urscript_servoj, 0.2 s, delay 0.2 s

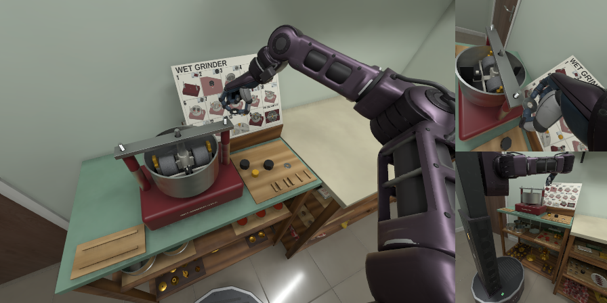R joints 99 41 -84 83 111 -68 -10, 547 -88 1112, -14 10 -99, 58 82 0, 14, tips 14 20 91, 14 56 92, 5 38 54, -8 35 48, -18 35 43. Torso joints 669. Base. Head -8 46. Camera 131 -13 1392, 69 -9 -72, -14 -99 0
servoj([1.7330, 0.7111, -1.4625, 1.4406, 1.9459, -1.1931, -0.1763])
rq_move(210)
set_thumb([0.014, 0.020, 0.091])
set_index([0.014, 0.056, 0.092])
set_middle([0.005, 0.038, 0.054])
set_ring([-0.008, 0.035, 0.048])
set_little([-0.018, 0.035, 0.043])
set_torso([0.669])
set_base([0.000, 0.000, 0.0000])
set_head([-0.1381, 0.8026])

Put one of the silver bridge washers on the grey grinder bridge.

servoj([1.7217, 0.6619, -1.4420, 1.4614, 1.9592, -1.2001, -0.1859])
rq_move(255)
set_thumb([0.014, 0.022, 0.089])
set_index([0.015, 0.050, 0.090])
